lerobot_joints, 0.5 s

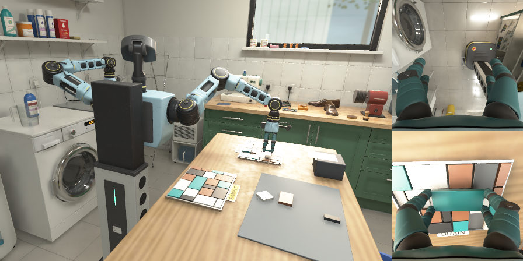R joints 121 8 109 93 55 67 -88, 329 -595 47, -7 0 -100, -100 0 7, 90, tips 19 -53 131, 19 54 132, -19 54 132, -19 -53 132. L joints 37 121 -12 128 -53 96 -63, 300 349 200, -1 1 -100, 0 -100 -1, 112, tips 19 66 131, 19 -66 131, -19 -66 131, -19 66 131. Torso joints 637. Base. Camera -899 -647 522, 89 33 -32, 36 -93 3
{"right_j1.pos": 120.8, "right_j2.pos": 7.6, "right_j3.pos": 109.3, "right_j4.pos": 93.4, "right_j5.pos": 54.6, "right_j6.pos": 67.4, "right_j7.pos": -87.6, "right_grip.pos": 81, "right_thumb_x.pos": 18.7, "right_thumb_y.pos": -52.6, "right_thumb_z.pos": 131.3, "right_index_x.pos": 18.6, "right_index_y.pos": 53.6, "right_index_z.pos": 131.7, "right_middle_x.pos": -18.6, "right_middle_y.pos": 53.8, "right_middle_z.pos": 132.1, "right_ring_x.pos": -18.6, "right_ring_y.pos": -52.6, "right_ring_z.pos": 132.0, "left_j1.pos": 37.3, "left_j2.pos": 121.1, "left_j3.pos": -11.8, "left_j4.pos": 128.3, "left_j5.pos": -52.7, "left_j6.pos": 95.6, "left_j7.pos": -63.1, "left_grip.pos": 100, "left_thumb_x.pos": 18.6, "left_thumb_y.pos": 66.1, "left_thumb_z.pos": 131.0, "left_index_x.pos": 18.6, "left_index_y.pos": -66.1, "left_index_z.pos": 131.1, "left_middle_x.pos": -18.6, "left_middle_y.pos": -66.1, "left_middle_z.pos": 131.1, "left_ring_x.pos": -18.6, "left_ring_y.pos": 66.1, "left_ring_z.pos": 131.0, "t1.pos": 637.5, "forward.pos": 0.0, "left.pos": 0.0, "turn_left.pos": 0.0}

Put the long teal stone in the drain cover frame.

{"right_j1.pos": 119.3, "right_j2.pos": 6.5, "right_j3.pos": 111.2, "right_j4.pos": 92.2, "right_j5.pos": 55.6, "right_j6.pos": 67.2, "right_j7.pos": -85.3, "right_grip.pos": 67, "right_thumb_x.pos": 18.7, "right_thumb_y.pos": -36.7, "right_thumb_z.pos": 132.2, "right_index_x.pos": 18.6, "right_index_y.pos": 26.2, "right_index_z.pos": 132.2, "right_middle_x.pos": -18.6, "right_middle_y.pos": 28.6, "right_middle_z.pos": 133.2, "right_ring_x.pos": -18.6, "right_ring_y.pos": -27.6, "right_ring_z.pos": 132.6, "left_j1.pos": 37.5, "left_j2.pos": 121.1, "left_j3.pos": -11.9, "left_j4.pos": 128.3, "left_j5.pos": -52.6, "left_j6.pos": 95.6, "left_j7.pos": -63.1, "left_grip.pos": 100, "left_thumb_x.pos": 18.6, "left_thumb_y.pos": 66.1, "left_thumb_z.pos": 131.0, "left_index_x.pos": 18.6, "left_index_y.pos": -66.1, "left_index_z.pos": 131.1, "left_middle_x.pos": -18.6, "left_middle_y.pos": -66.1, "left_middle_z.pos": 131.1, "left_ring_x.pos": -18.6, "left_ring_y.pos": 66.1, "left_ring_z.pos": 131.0, "t1.pos": 637.5, "forward.pos": -0.2, "left.pos": 0.1, "turn_left.pos": 0.0}
